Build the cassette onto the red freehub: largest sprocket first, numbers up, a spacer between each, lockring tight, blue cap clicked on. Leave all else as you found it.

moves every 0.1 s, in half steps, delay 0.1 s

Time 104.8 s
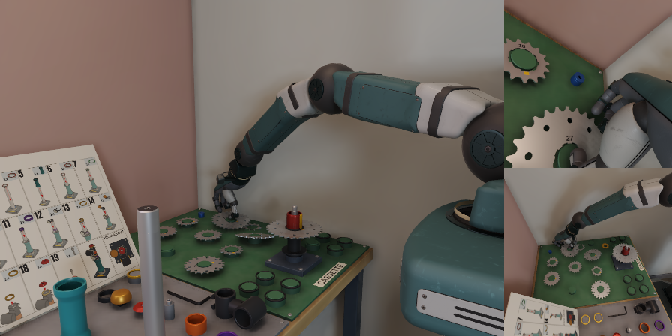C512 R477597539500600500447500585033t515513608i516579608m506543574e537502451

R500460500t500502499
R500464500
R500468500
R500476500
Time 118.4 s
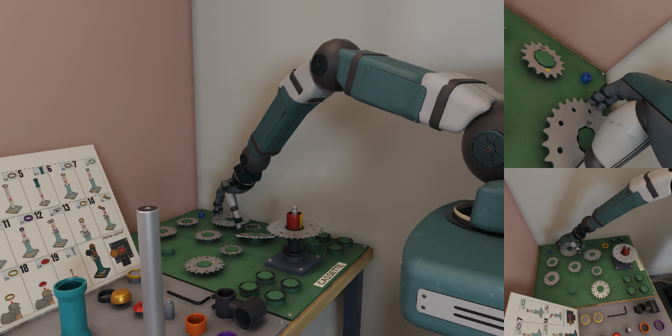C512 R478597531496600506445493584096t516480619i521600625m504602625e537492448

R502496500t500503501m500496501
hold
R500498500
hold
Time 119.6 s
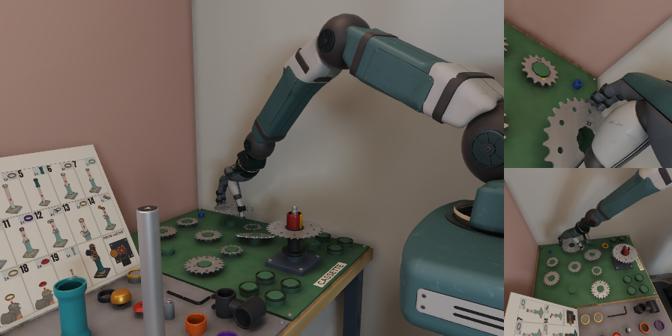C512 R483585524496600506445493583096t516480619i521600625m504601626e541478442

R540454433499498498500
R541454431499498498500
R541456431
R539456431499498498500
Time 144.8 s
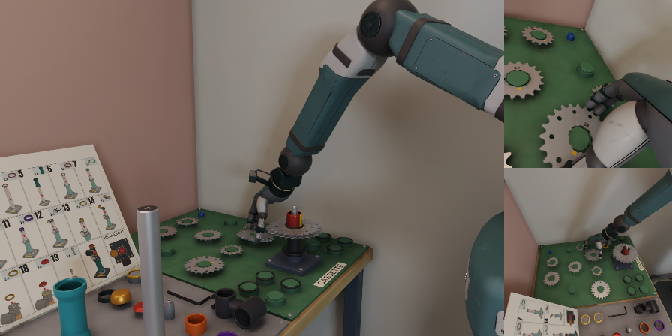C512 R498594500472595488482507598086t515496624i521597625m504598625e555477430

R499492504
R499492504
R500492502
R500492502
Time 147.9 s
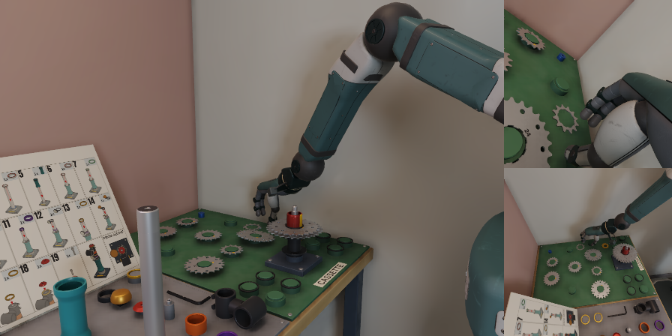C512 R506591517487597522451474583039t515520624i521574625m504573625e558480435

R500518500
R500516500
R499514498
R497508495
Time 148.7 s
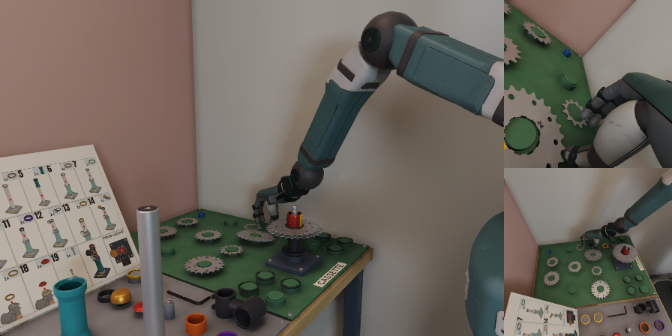C512 R505595516487597522451474583040t515520624i521574625m504574625e557483435

R497498497
R497498495
R497498495
R499492498
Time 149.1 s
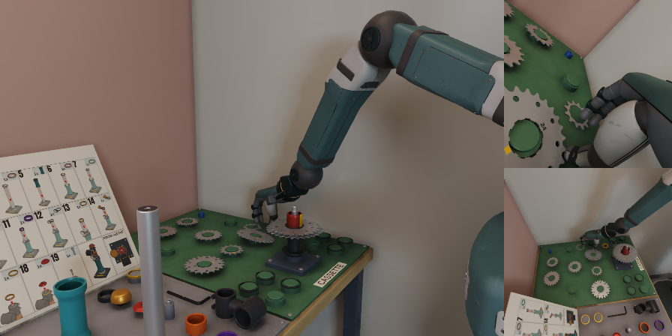C512 R504595515487597522450474583039t515520624i521574625m504574625e557482435

R500486500
R500482500
R501482502
R501482502
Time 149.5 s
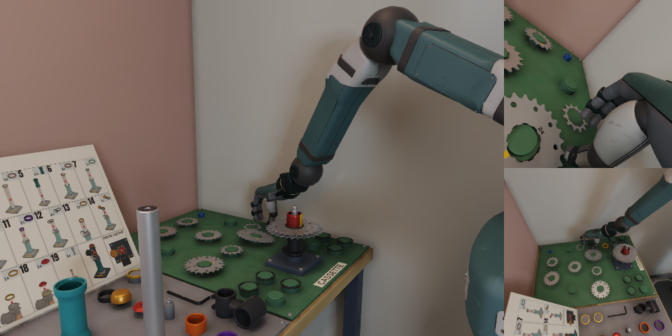C512 R504592515487597522450474583040t515519624i521574625m504574625e558480434

R502482500
R500482500
R500482500
R501482502
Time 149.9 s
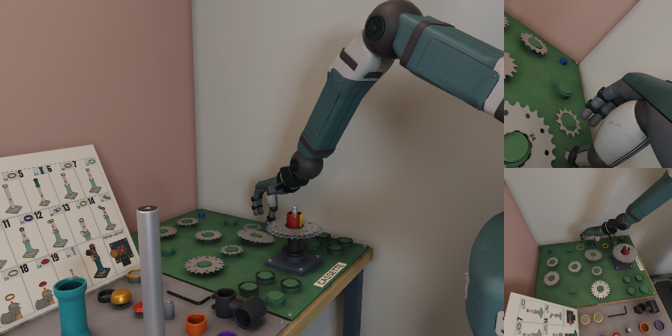C512 R504588515487597522450474583040t515519624i521574625m504574625e558477433

R501484502
R502490500
R500496500
R500498500
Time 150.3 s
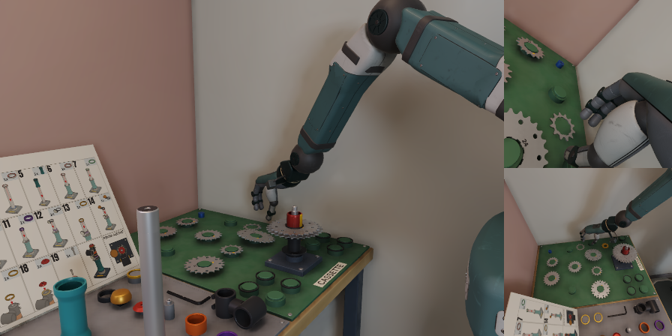C512 R505585515487597522450474583040t515519624i521574625m504574625e559476432

hold
hold
R511514496500502500500
R520526492
R523530491500502500500
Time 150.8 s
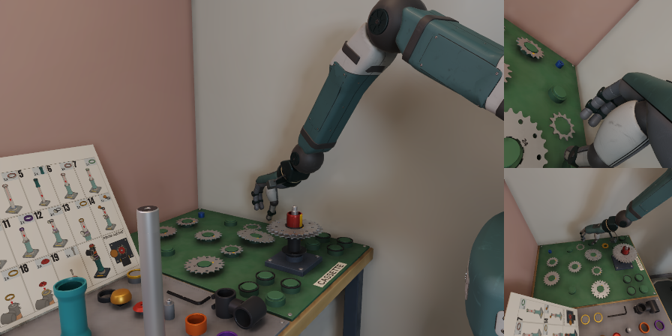C512 R506587515487597522451474583040t515519624i521574625m504574625e559476433

R518528492500502500500
R512524494
R505520497
R502518500
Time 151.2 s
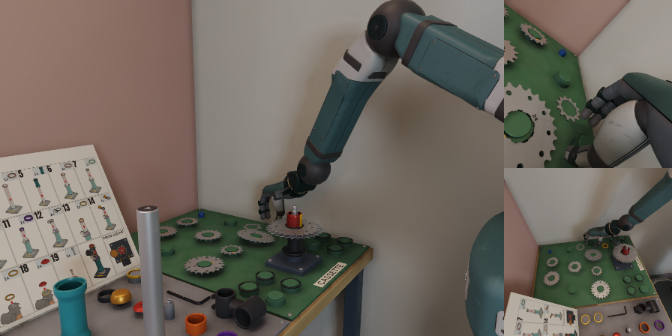C512 R509593513487597522452474584040t515519624i521574625m504574625e559479434

R500516500
R498512500
R495506497
R495502497
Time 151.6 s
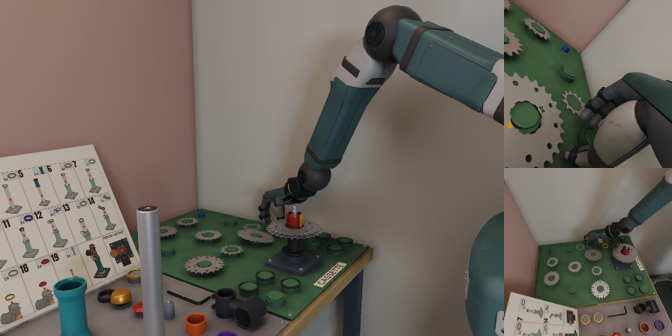C512 R509596513487597522452474584040t515519624i521574625m504574625e559481435

R495502497500498500500
R495502497
R495502497
R495502497
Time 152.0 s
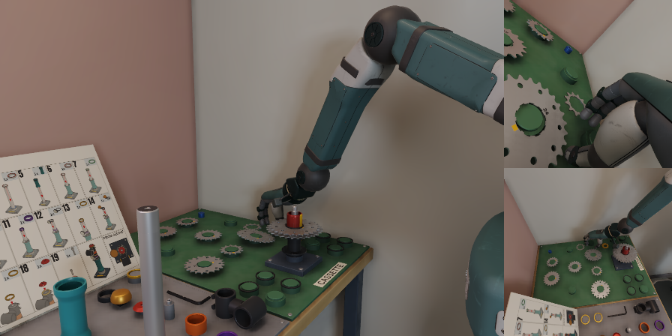C512 R508596512487597522451474583039t515520624i521574625m504574625e558481435

R495502497t501499501
R495502497
R497502497500498500500t501498501
R499502498
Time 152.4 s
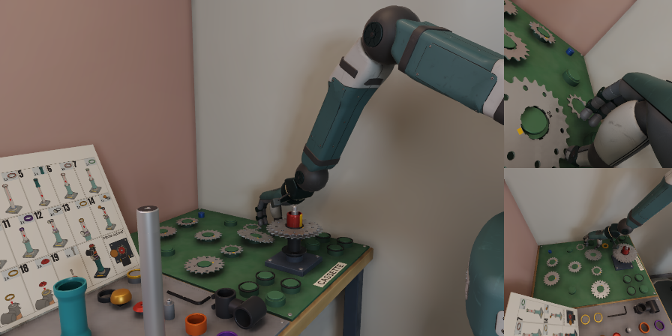C512 R507596512487597522450474583039t514520624i521574625m504574625e558480434

hold
R503502503t502497500
R507500506500502500500
R511500507
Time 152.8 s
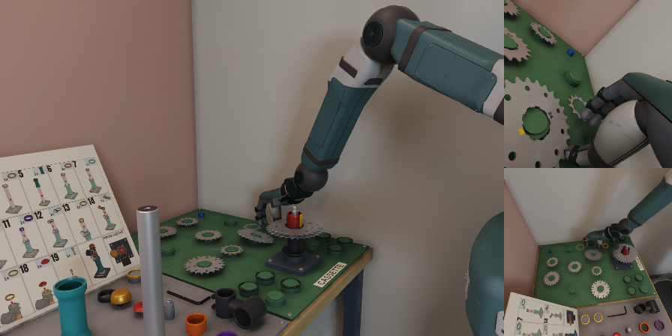C512 R507595512487597522450474583039t516520625i521574625m504574625e558480434

R511498507500502500500
R507490504t500498500
R503480503t499500500
R502474500t499501500
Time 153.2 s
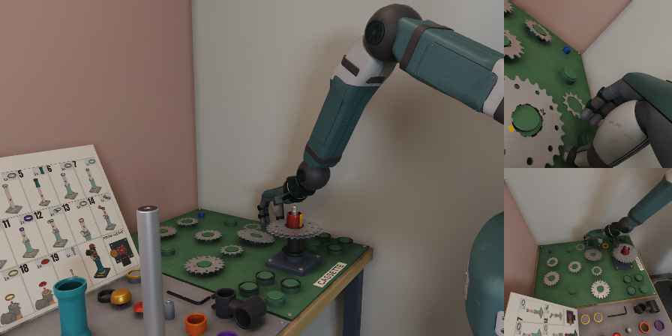C512 R509593513487597522451474583041t516518625i521574625m504574625e559479434

R502472500
R500472500
R500476500
R500484500
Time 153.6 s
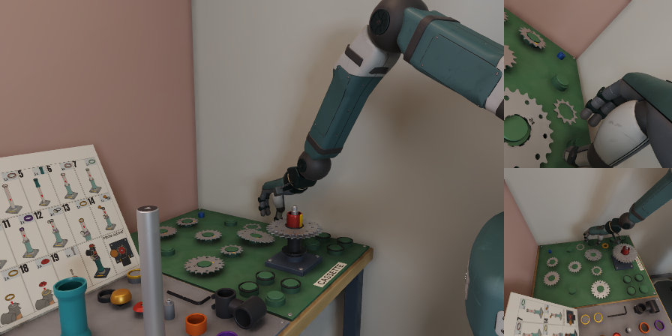C512 R509588513487597522451474583040t515519625i521574625m504574625e560475432

R500494500
hold
hold
R483496486501496502500t500505500i500496500m500495500
R464494471503492503500
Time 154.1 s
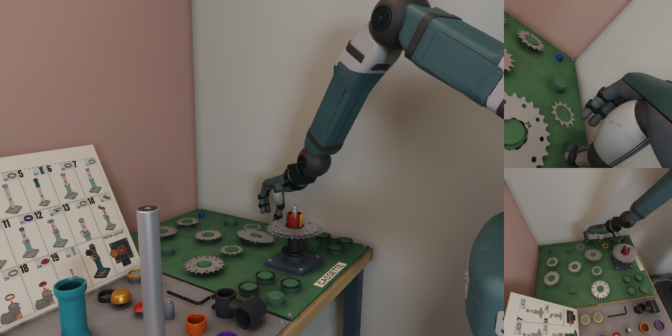C512 R509587513487597522451474583040t515519625i521574625m504574625e560474431

R451492462505490503500t500502500i500500501m499500500
R450492460505490503500t500508498i500496499m500499499
R458492468503492503500t499500500i500499500m500500501
R470494477503494503500t500506499i500495499m500497500
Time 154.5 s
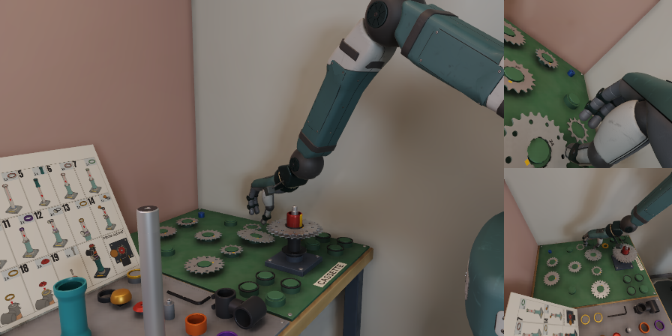C512 R499585505483595525446470579030t516526624i521570625m504571625e556473428

R485504486t501509498i500494499m500495499
R493514494t500499501i500500501m500499500
R498518500i500503501
R500518500
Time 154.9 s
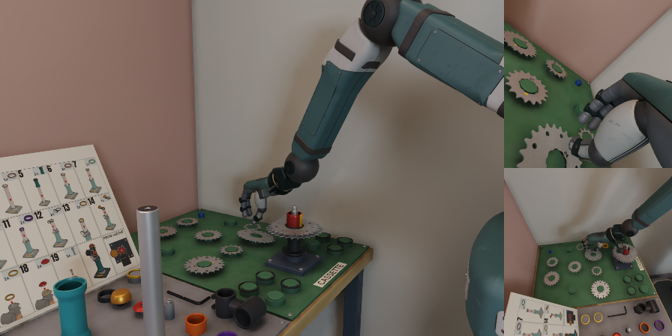C512 R496587503482595525445469577023t516529624i521567625m504568625e555474428

R500518498t500497500
R500518500
R500518500
R498516500
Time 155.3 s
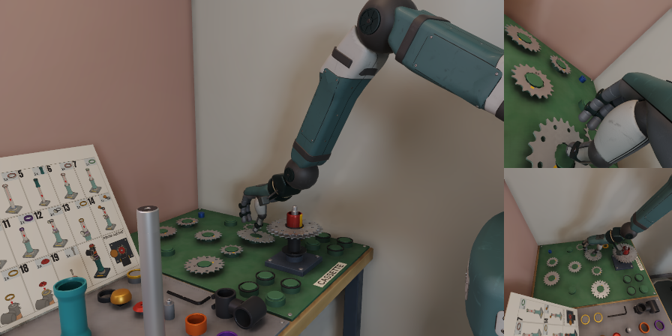C512 R496590503482595525445469577030t515525624i521569626m504569625e554477429

R497510497500498500500
R495504495
R495502495
R495502495
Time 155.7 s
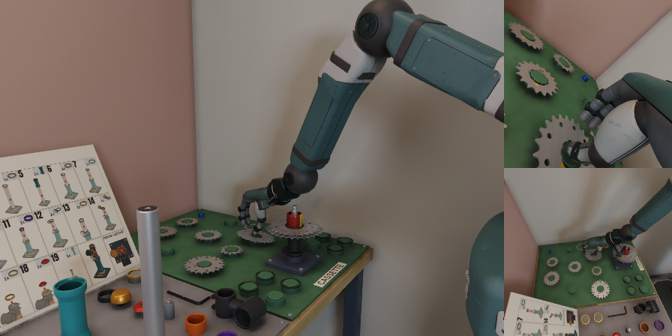C512 R495592502482595525444469577029t514526624i521569626m504569625e553478429

R495502495t501498501
R495502495500498500500
R495502497t501497501
R495502497
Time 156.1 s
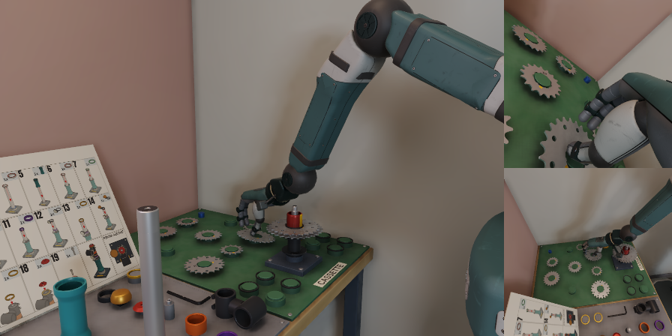C512 R494592501481595525443469576028t514526624i521569626m504569625e552478429

R497502495
R497498495t502496501
R499492498t503496501
R498486500t504496500
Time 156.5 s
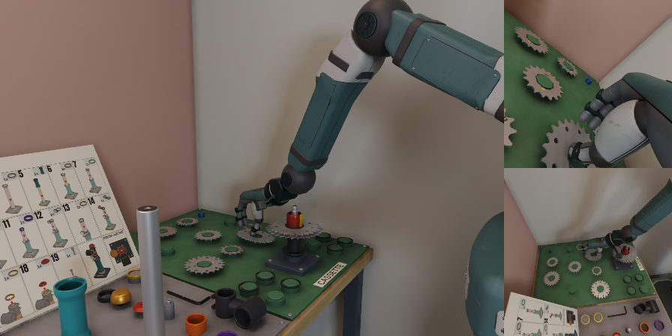C512 R493591501481595525443469576030t512525625i521569626m504569625e552477428

R500482500500500500500t505498500
R502482500t501501500
R502482500t499502500
R502482500
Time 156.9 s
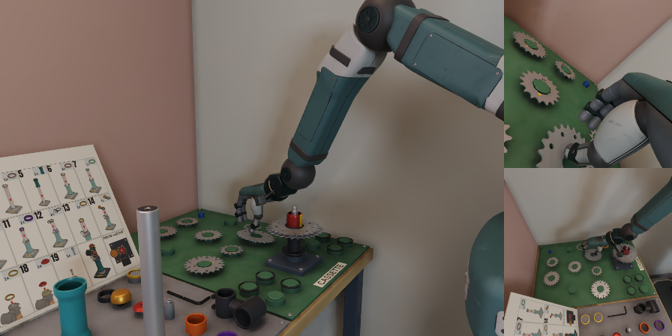C512 R493588501481595525443469576032t516523625i521569626m504569625e553475427

R502482500
R501482502
R501482502
R500484502
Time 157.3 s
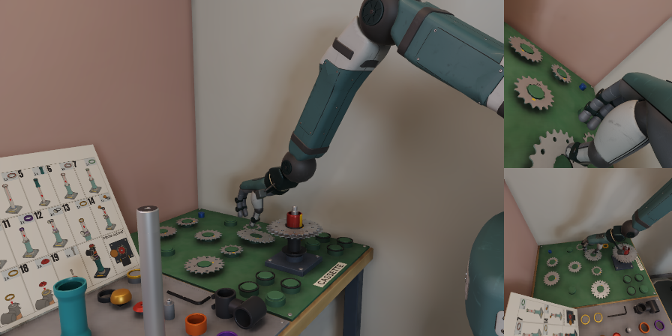C512 R494584501481595525443469576031t515524625i521569626m504569625e554472426

R500490500
hold
hold
hold
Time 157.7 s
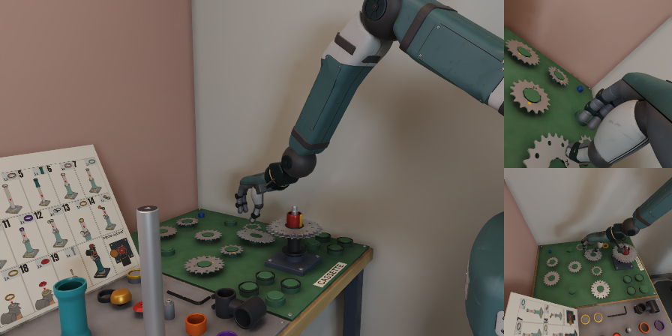C512 R494582501481595525443469576031t515524625i521569626m504569625e555471425

R493516496
R485530494500498500500
R485532494
R491526494500498500500
